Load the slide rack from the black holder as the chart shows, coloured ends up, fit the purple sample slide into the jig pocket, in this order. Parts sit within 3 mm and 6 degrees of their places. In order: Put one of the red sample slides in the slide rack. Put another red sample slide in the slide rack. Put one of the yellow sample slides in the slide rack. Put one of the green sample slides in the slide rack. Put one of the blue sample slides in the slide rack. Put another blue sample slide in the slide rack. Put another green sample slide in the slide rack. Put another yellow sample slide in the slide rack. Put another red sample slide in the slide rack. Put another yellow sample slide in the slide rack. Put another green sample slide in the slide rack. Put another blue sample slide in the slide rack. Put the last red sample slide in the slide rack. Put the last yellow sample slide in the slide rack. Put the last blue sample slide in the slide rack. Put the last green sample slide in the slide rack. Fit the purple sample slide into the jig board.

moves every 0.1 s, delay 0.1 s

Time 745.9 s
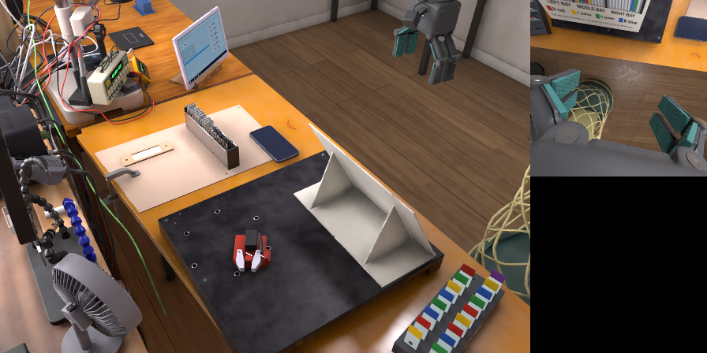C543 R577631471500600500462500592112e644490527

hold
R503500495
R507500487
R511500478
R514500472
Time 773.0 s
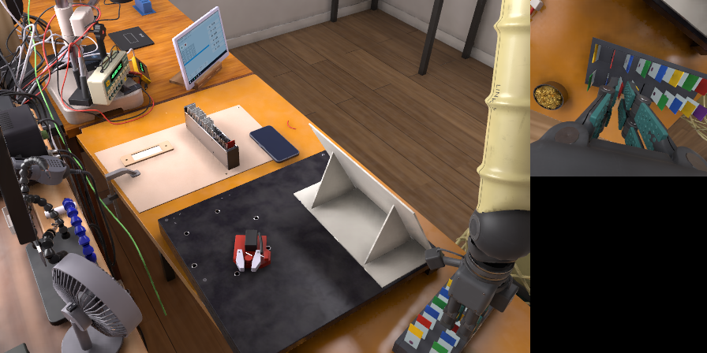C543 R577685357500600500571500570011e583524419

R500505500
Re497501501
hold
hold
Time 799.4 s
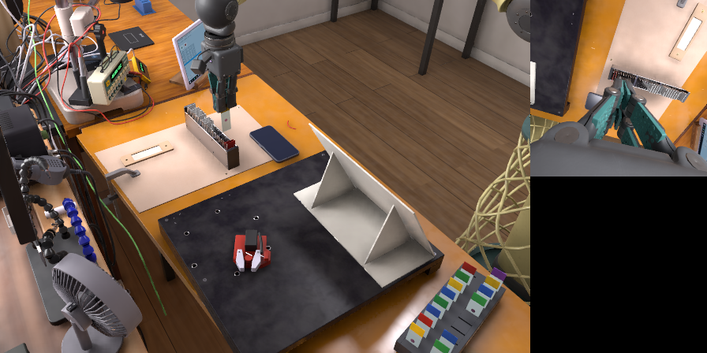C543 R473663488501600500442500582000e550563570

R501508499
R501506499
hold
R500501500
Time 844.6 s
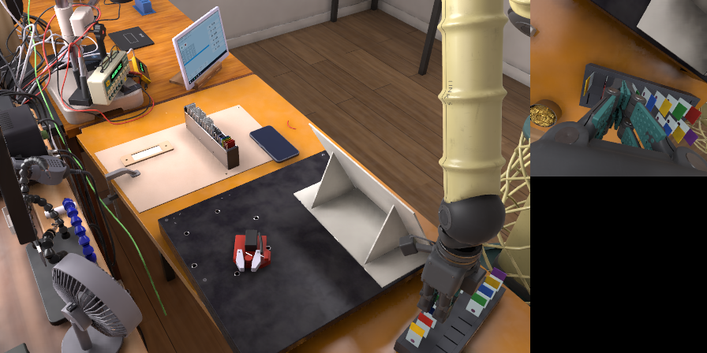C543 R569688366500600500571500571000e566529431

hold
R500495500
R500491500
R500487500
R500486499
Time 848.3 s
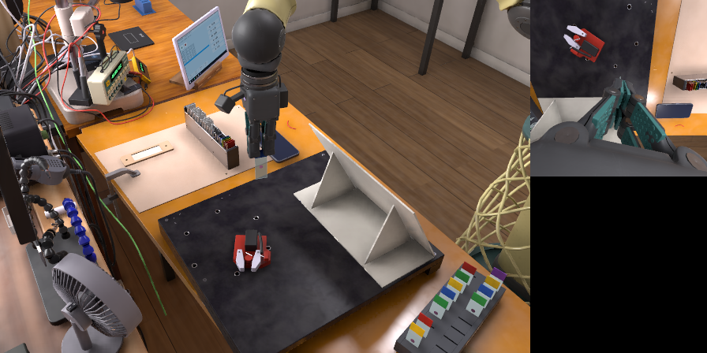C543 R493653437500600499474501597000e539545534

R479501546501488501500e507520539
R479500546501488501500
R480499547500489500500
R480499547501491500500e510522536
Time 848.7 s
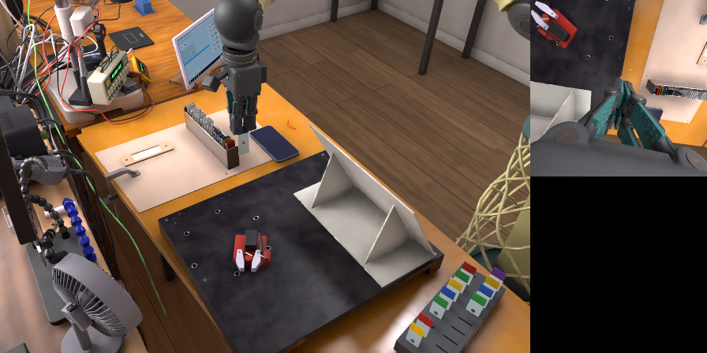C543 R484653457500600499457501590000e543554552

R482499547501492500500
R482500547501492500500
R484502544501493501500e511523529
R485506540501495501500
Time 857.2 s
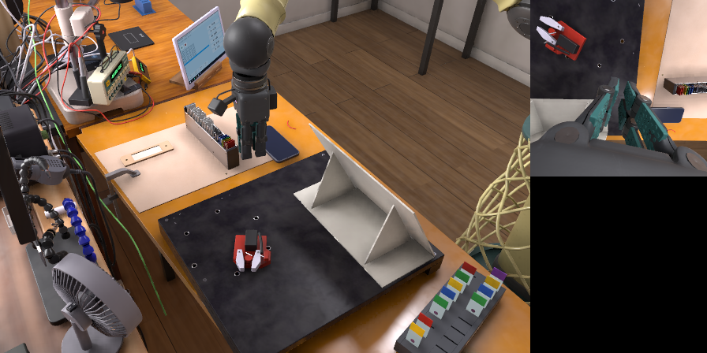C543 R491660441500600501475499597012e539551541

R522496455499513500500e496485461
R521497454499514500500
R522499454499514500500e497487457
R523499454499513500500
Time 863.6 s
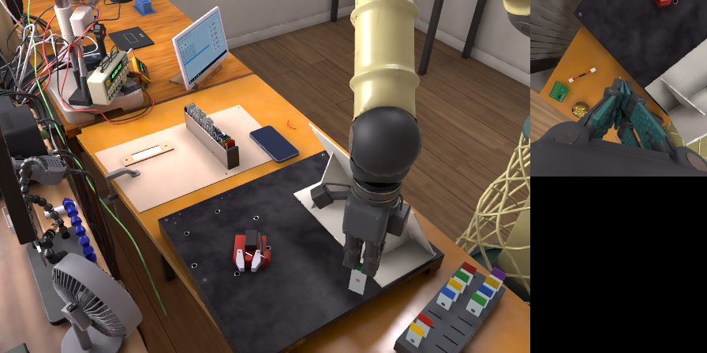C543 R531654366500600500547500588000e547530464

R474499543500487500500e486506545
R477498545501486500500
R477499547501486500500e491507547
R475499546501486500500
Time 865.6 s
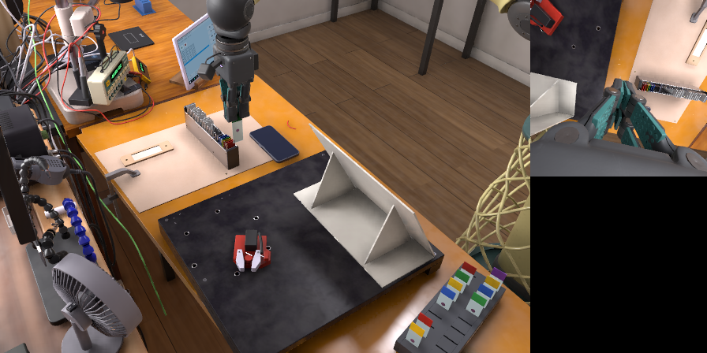C543 R480653468500600499451501587000e545563563

R480500546501494500500
R482504543501495500500e509524524
R486512534
R490518525501499501500
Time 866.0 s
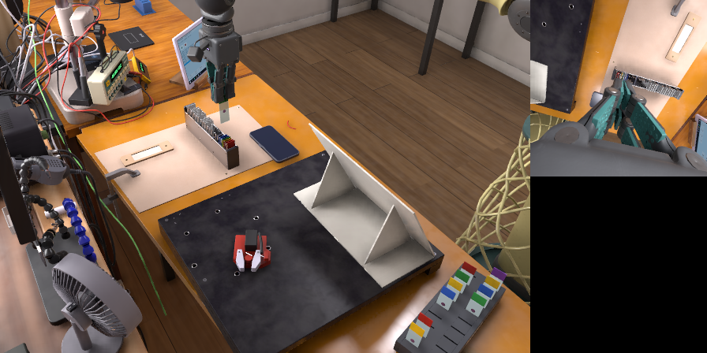C543 R472655488500600499443501582000e550574576

R494519514
R498518505
R501514500
R502509498
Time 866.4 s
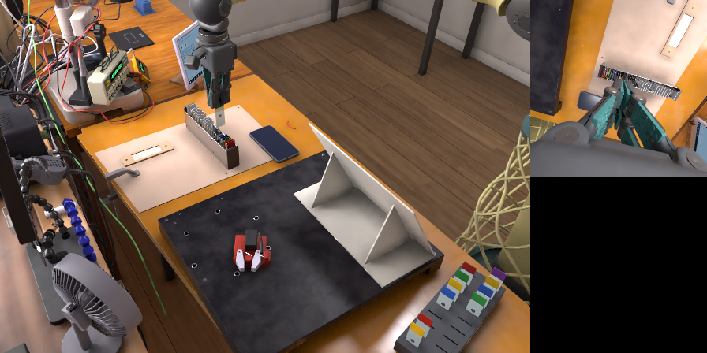C543 R469664494500600500443500582000e551579579

R502506497
R502505497
R501503498
Re500507502
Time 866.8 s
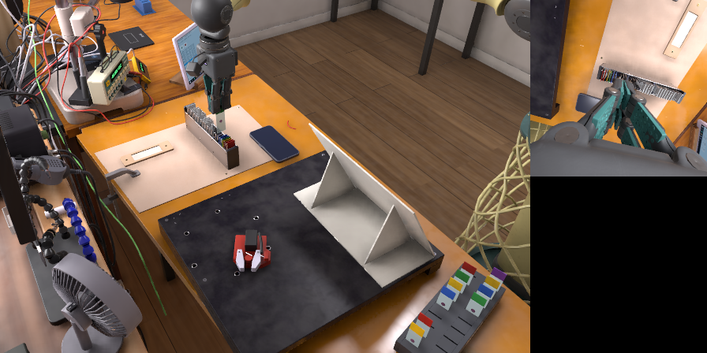C543 R470667493500600500443500582000e550578578

hold
R501500500
hold
hold
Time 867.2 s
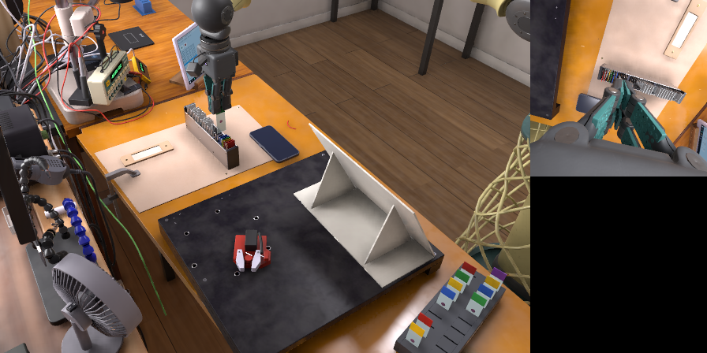C543 R470666493500600500443500582000e550580578

hold
R499502502
hold
hold
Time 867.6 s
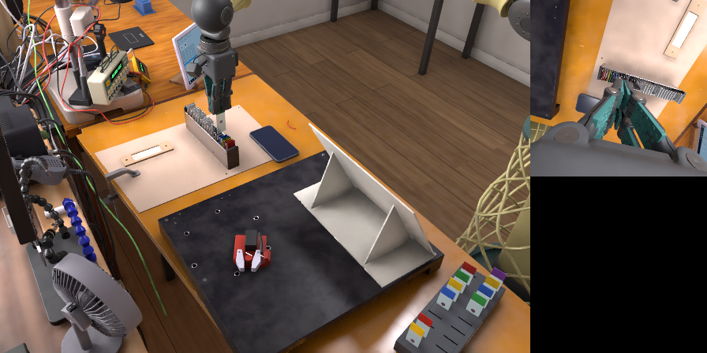C543 R470667493500600500443500582000e550580578

hold
hold
R501500498
R501501497
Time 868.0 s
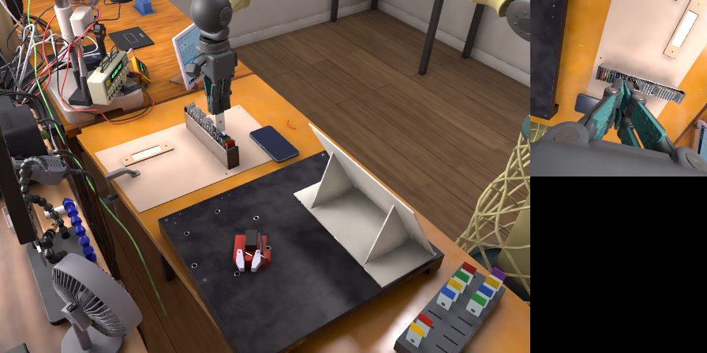C543 R469667494500600500443500582000e550580578

R502502497
R502502498
R501503499
R500503500
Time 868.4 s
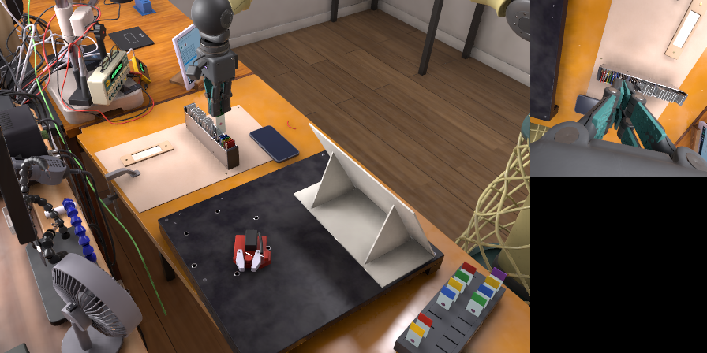C543 R470669493500600500443500582000e550580578

R500502500
R500501500
hold
hold
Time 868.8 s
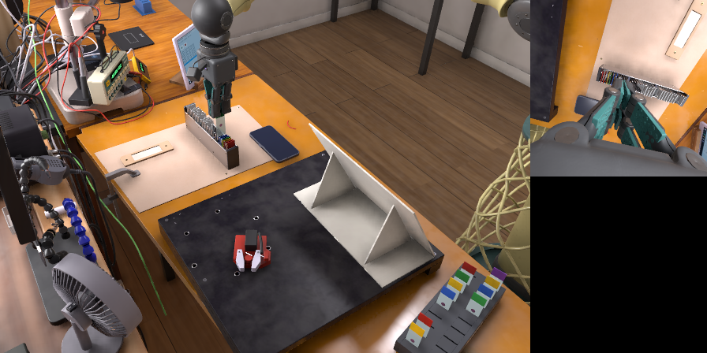C543 R470669493500600500443500582000e550580577

R500502501
R500503501
R501504500
R501504499
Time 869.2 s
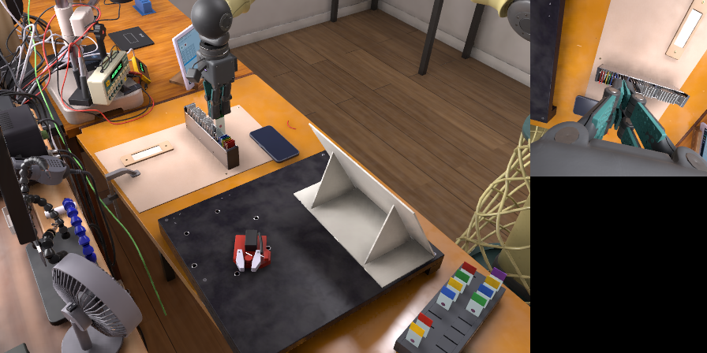C543 R469670494500600500443500582000e549580578

R502505499
R502505499
R501504499
R501503499
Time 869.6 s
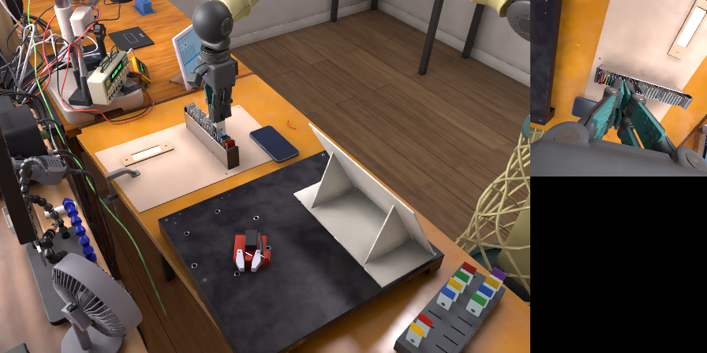C543 R470673494500600500443500582000e549581577

hold
hold
hold
hold
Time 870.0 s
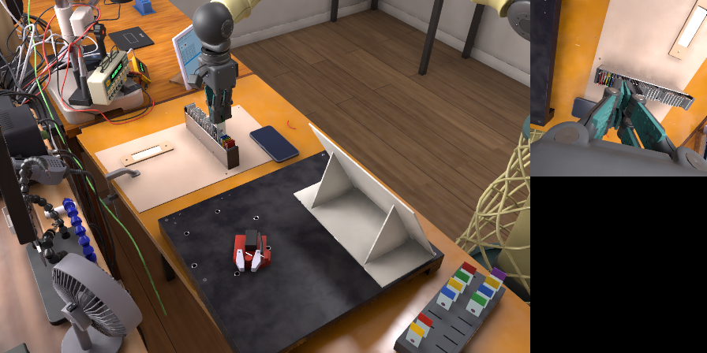C543 R470674493500600500443500582000e549581577

hold
R501499499
hold
hold
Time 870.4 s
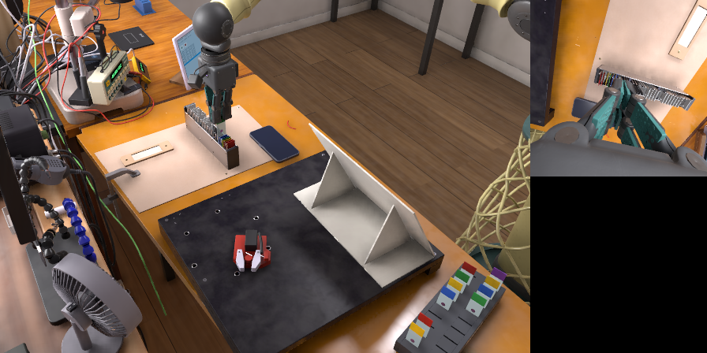C543 R470674493500600500443500582000e549581577

hold
R500502499
R500505499
R501509500
R501511500
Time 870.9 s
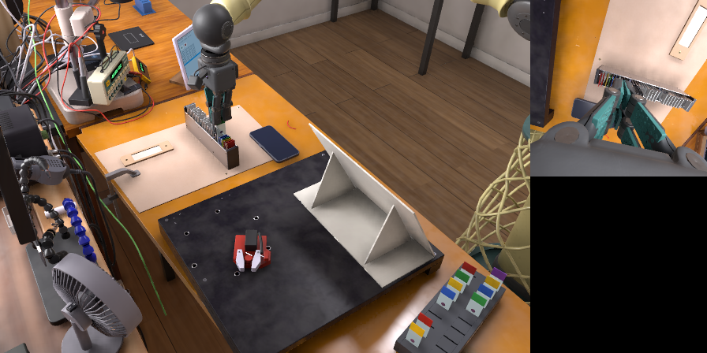C543 R470675493500600500443500582000e548580576

R501512500e497505499
R500513500
R500512500
R501510500
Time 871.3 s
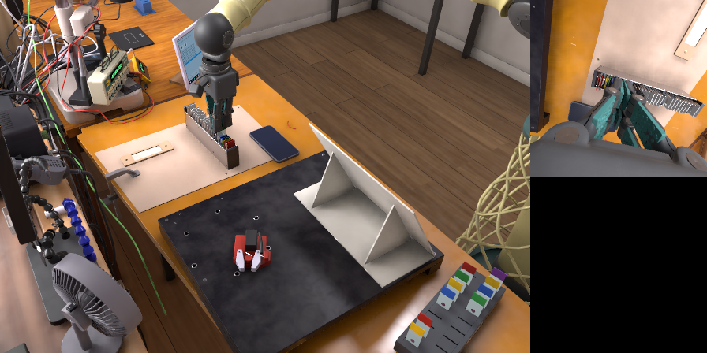C543 R470681493500600500443500582000e547582576

R501506499
R502503499
R501501499
hold
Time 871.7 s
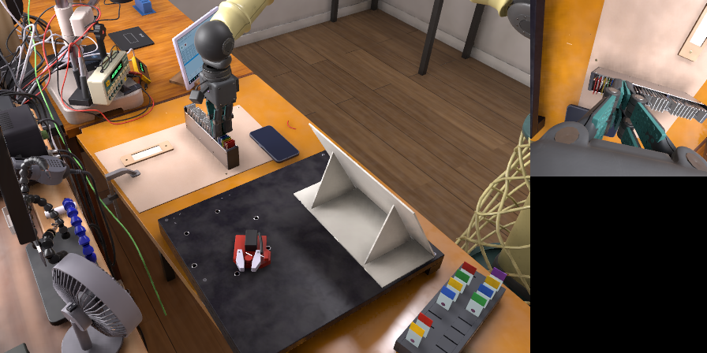C543 R470684493500600500443500582000e547582575

hold
hold
hold
R501500500500500500514
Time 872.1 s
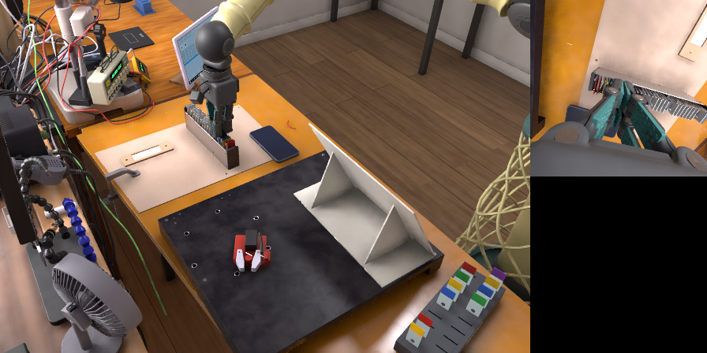C543 R470684493500600500443500582000e547582575

R501500500500500500506
hold
hold
hold
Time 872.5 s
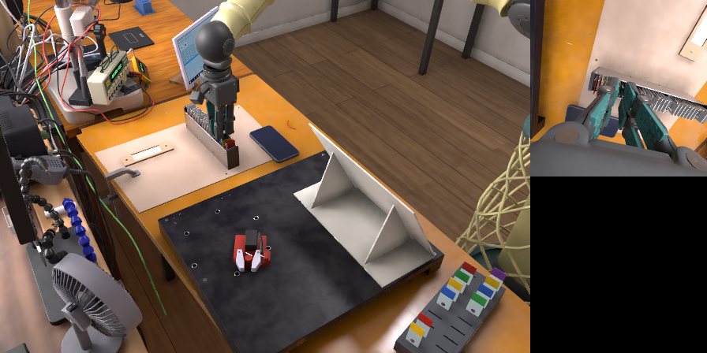C543 R470684493500600500443500582012e547582575

hold
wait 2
R501498499
hold
hold
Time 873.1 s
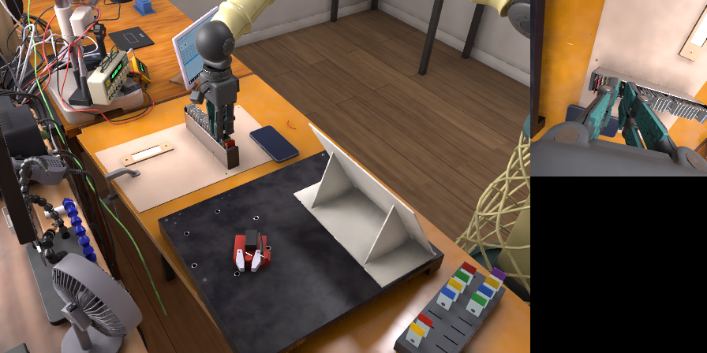C543 R470684493500600500443500582012e547582575

hold
R501495499
R501489499
R501481500
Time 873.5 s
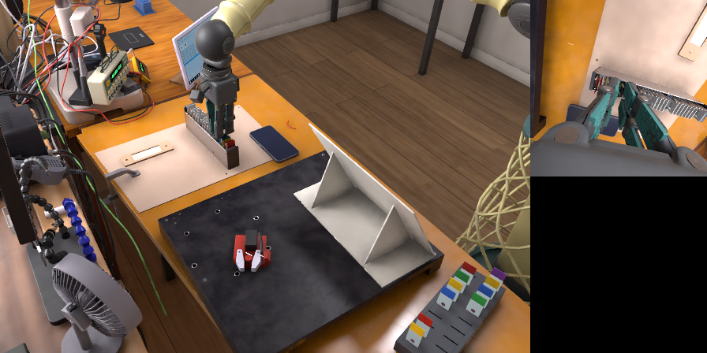C543 R470683493500600500443500582012e547582575

R501476499e505499505
R502473494500501500500
R505473488500502500500
R510475477500504500500e497485491
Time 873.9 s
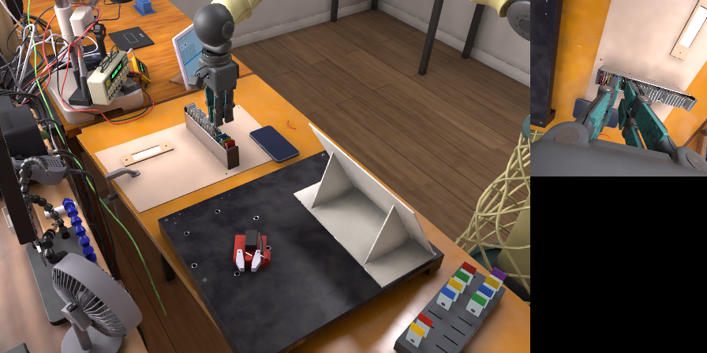C543 R470673492499600499444500583012e549581577

R515480467501505500500
R518484459501506500500e490477477
R520486454500508500500
R521488451500510499500
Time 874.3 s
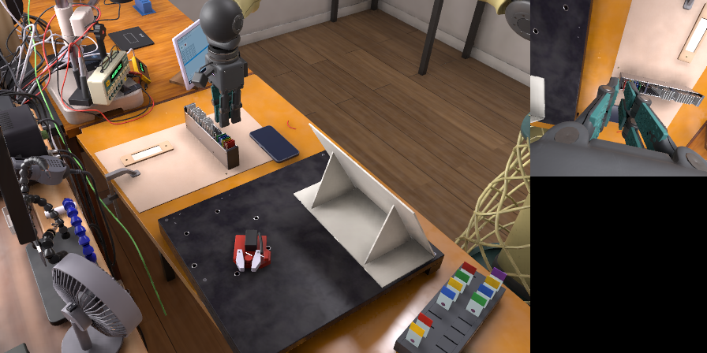C543 R476665478499600500451499587012e546571570

R521490450499510499500e488478467
R520493451499511500500
R519494453499512500500e490482467
R518495455499512500500
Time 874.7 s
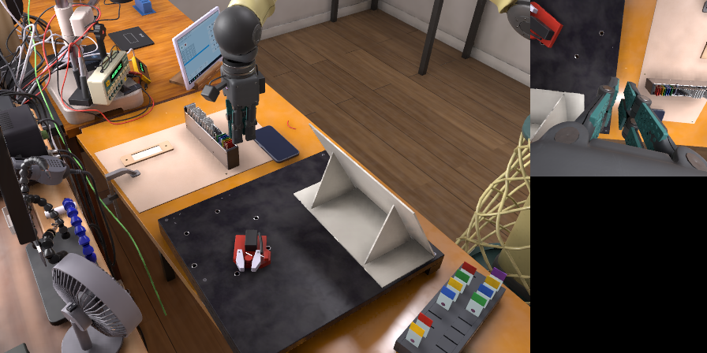C543 R485661456499600501465499594012e541560555

R518497456499513500500e491483464
R520497454499514500500
R522496451499514500500
R523495452499514500500e495483457
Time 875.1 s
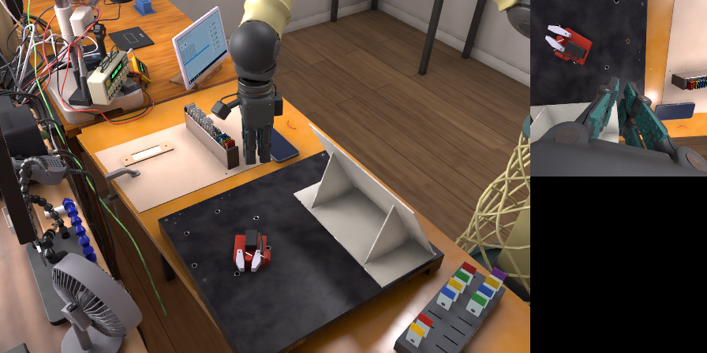C543 R493659436500600500485500599012e537551538

R524496453499514499500
R523498456499515500500e498486459
R524499456500515500500
R525500455499515500500e501488457
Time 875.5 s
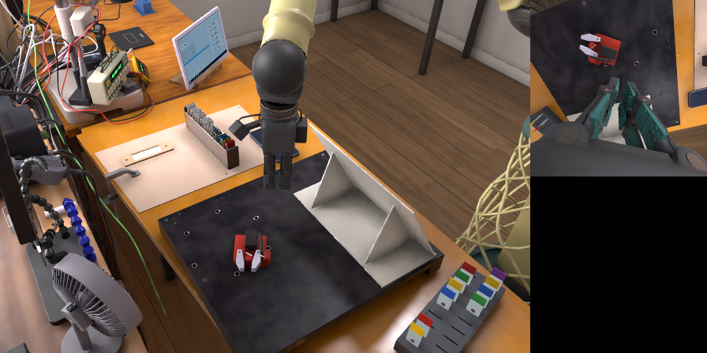C543 R503658416500600501507500600012e536543518

R525500454499515500500
R525502455499514500500e503491454
R524502455500514500500
R525502455499514500500e506493454
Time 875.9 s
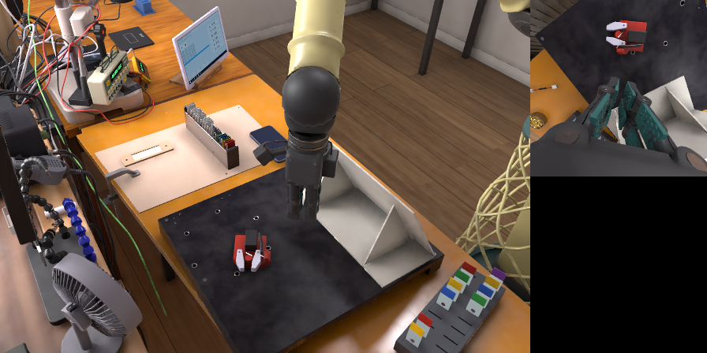C543 R514659396500600501528500596012e537538498

R526502454499514500500
R525502454499513500500e509496454
R525502454499513500500
R526503456500512500500e512498456
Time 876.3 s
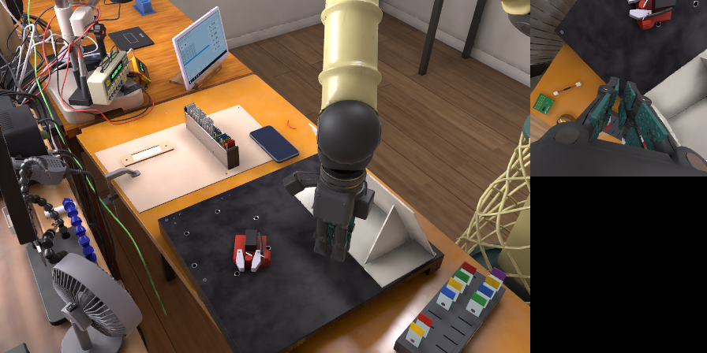C543 R525660376500600500548500588012e540535476

R529502459500511500500
R531502462499510500500e515498462
R533503467499509500500
R533505477499508500500
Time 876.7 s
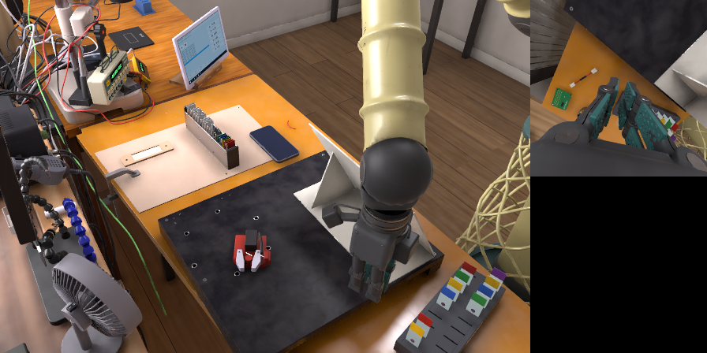C543 R538661358500600500562500579012e547534457

R532506487499506500500e513494481
R532508499500505500500
R531512508500505499500
R527518509499504500500e508497491
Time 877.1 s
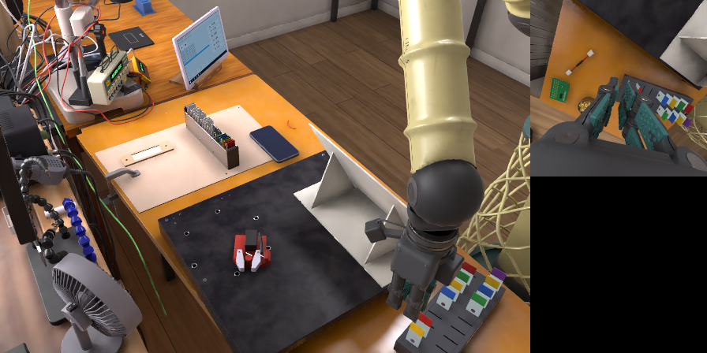C543 R552665354500600500569500573012e553531447

R521524507
R513529504500501499500
R507530501
R502527500e498513485
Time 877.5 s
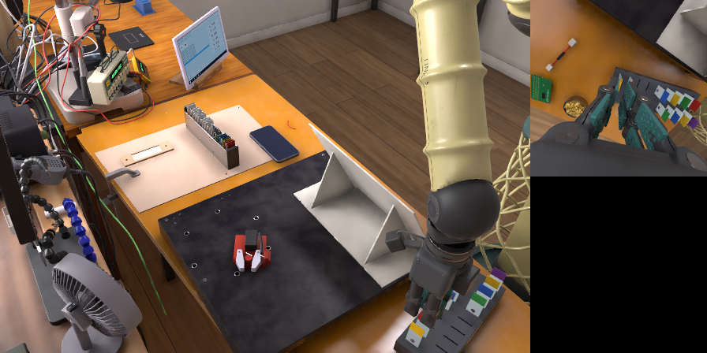C543 R560676357500600500571500570012e556531441

R500521500
R501515500e498509493
R501512501
R500509500
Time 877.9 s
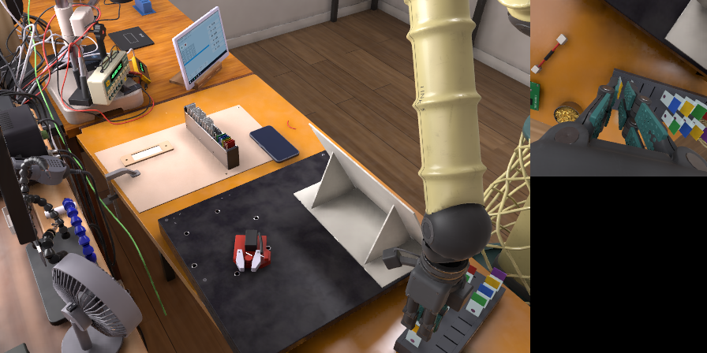C543 R560685357500600500571500570012e555536436

R499507499
R500505499
hold
hold
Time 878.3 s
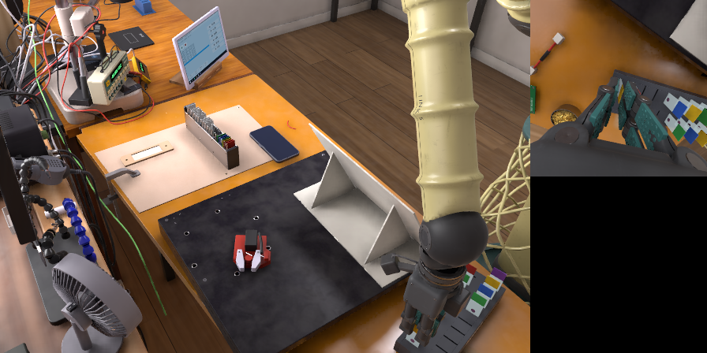C543 R560687356500600500571500570012e555538434

hold
hold
hold
R500501501
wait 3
R500500500500500500488
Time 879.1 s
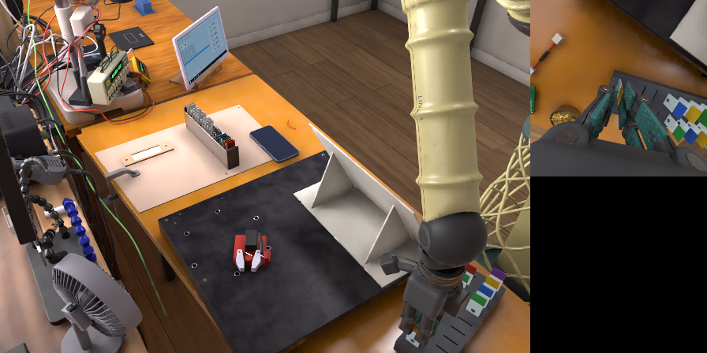C543 R560688357500600500571500570012e555538434

hold
hold
hold
hold
hold
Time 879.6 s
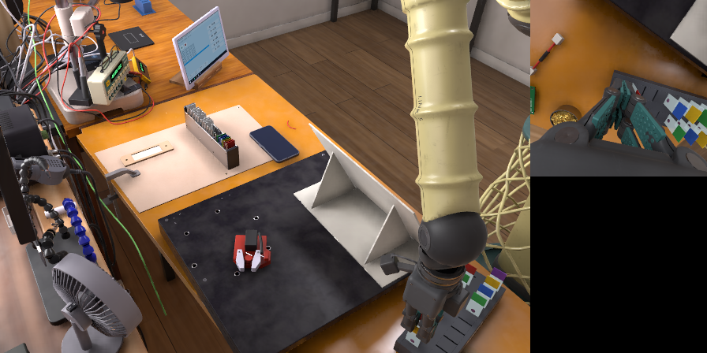C543 R560688357500600500571500570000e555538434

R500495500
R500490501e500495506
R500487501
R500486501
R500484500e500493509
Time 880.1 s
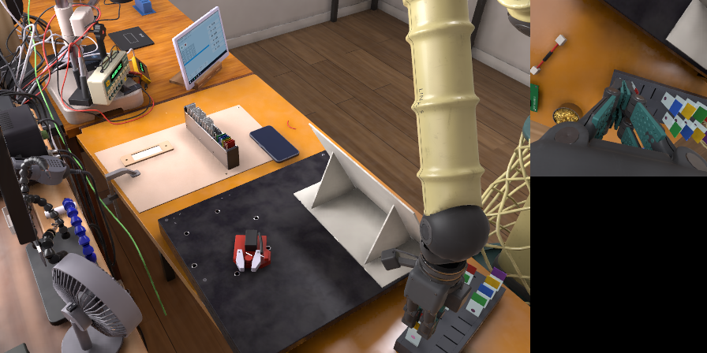C543 R560684357500600500571500571000e555536436

R500483500
R500477500e501489511
R500470499e503486515
R500464499e504484518
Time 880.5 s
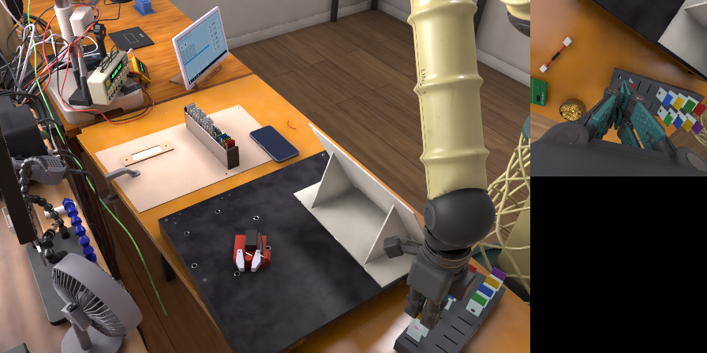C543 R560676357500600500571500570000e556532441

R498462499e503485519
R493464497500499500500
R486472495501497500500e496496515
R479481493501496500500
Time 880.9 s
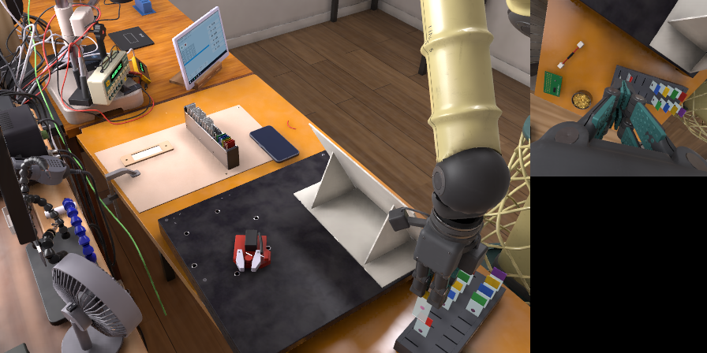C543 R558660357500600499570500571000e558525449

R473488492500496500500
R470494496500495500500e486511508
R470497501500494500500
R468499512500493501500e484509518
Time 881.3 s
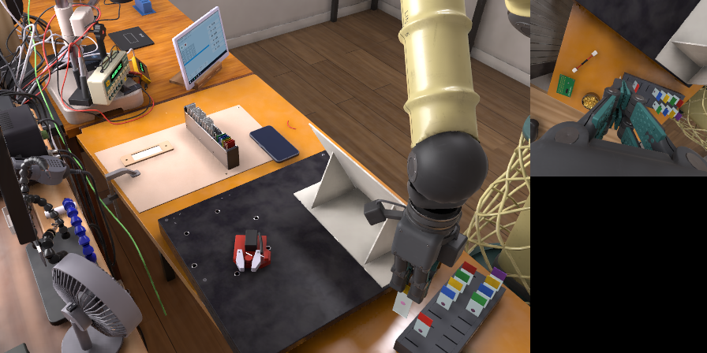C543 R547654354500600500566499575000e553528453

R467501523500492501500
R468500533500491500500
R470498540500489500500e484505542
R473498543500488500500
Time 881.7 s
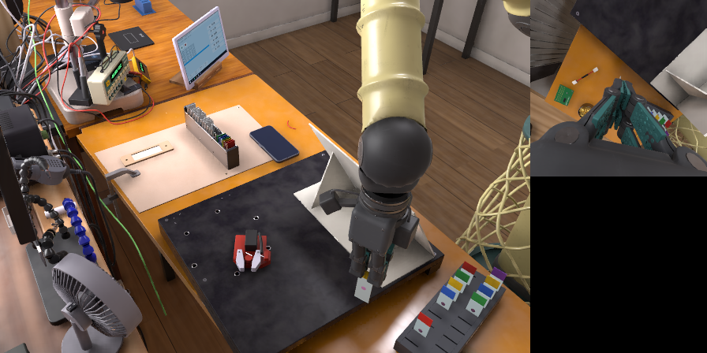C543 R533654363500600500556500583000e546531463

R474499544500487500500e487506546
R474498544500486500500
R474499545501486500500e489508547
R474499545501486501500
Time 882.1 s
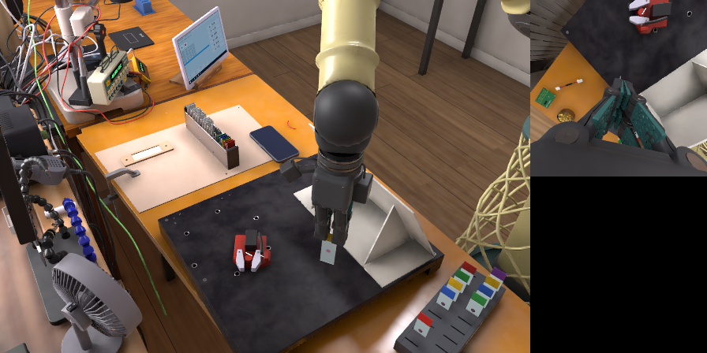C543 R521654382500600499538501592000e540534484

R475500545501486500500e493511546
R476499544501485500500
R476498544501485500500e496513546
R476498545501485500500
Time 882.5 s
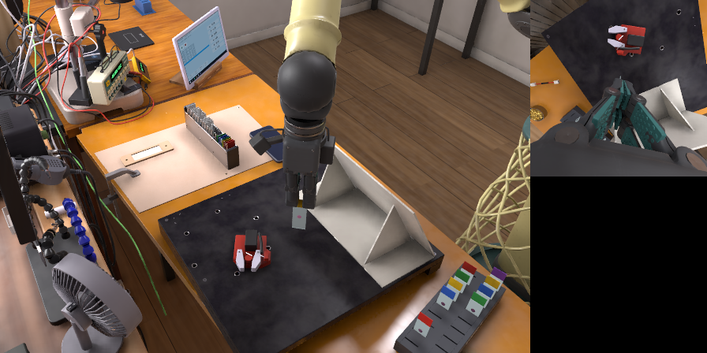C543 R510653402500600500517500598000e537539505

R476498545500485500500e499514545
R477498544500485501500
R478499545501485501500e503516544
R478499546501486500500
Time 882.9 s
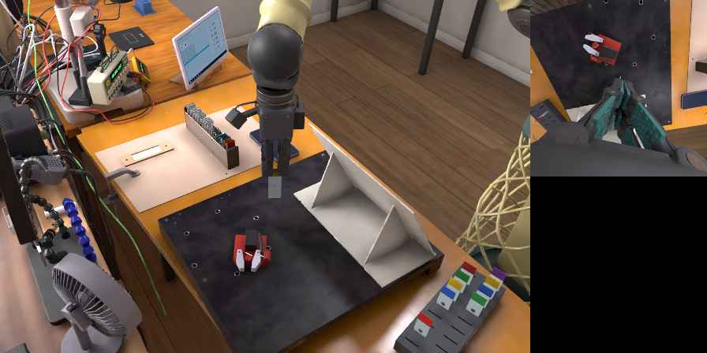C543 R500653422500600499494501600000e537545525

R478499546501486500500e505519542
R479499546501486500500
R480500545501487500500
R481499545501488501500e509520538
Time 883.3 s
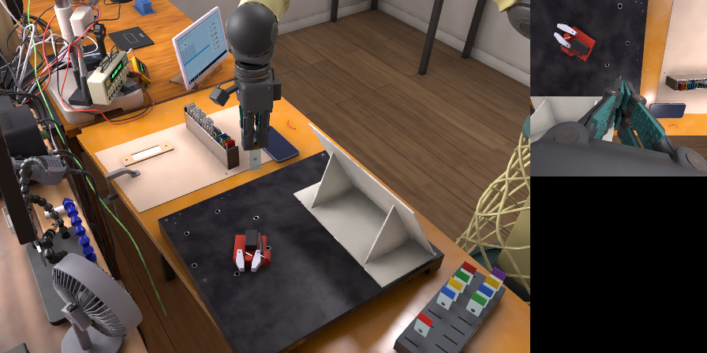C543 R490653442500600499473501596000e539553544

R480499546501488501500
R480499547500489500500
R480500546501490500500e511524534
R481501547501491501500
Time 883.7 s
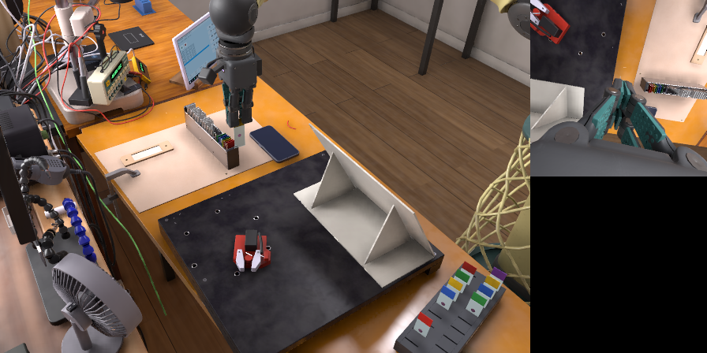C543 R482653463500600499456501590000e544563561

R481502548501492500500
R482504545501493500500
R482508541501495500500e509525521
R485514533
